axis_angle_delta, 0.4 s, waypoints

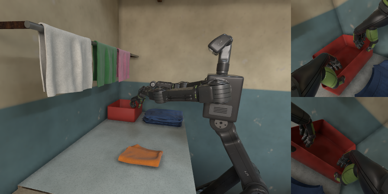R 685 -316 130, 5 5 -100, 98 19 6, 22, tips 15 30 123, 21 66 125, 4 68 125, -12 70 121, -27 72 109. L 655 -171 129, 7 -30 -95, -97 18 -13, 24, tips 16 -29 123, 21 -66 125, 4 -69 125, -13 -70 121, -28 -72 109. Base. Camera 107 967 487, 37 -90 -21, -92 -39 4

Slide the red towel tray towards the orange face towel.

right position: 0.1 0.1 -1.9; rotation: -0.97 0.06 0.24 0.2; gripper: 3.0; thumb: -0.1 -0.5 0.1; index: 0.0 0.3 0.0; middle: 0.0 0.2 0.0; ring: 0.0 0.1 0.0; little: 0.0 0.0 0.0
left position: 0.2 0.0 -1.9; rotation: -0.99 -0.04 0.12 0.3; gripper: 3.0; thumb: -0.1 0.3 0.1; index: 0.0 -0.3 0.0; middle: 0.0 0.1 0.0; ring: 0.0 -0.1 0.0; little: 0.0 0.0 0.0
base: 0.0 0.0 0.0
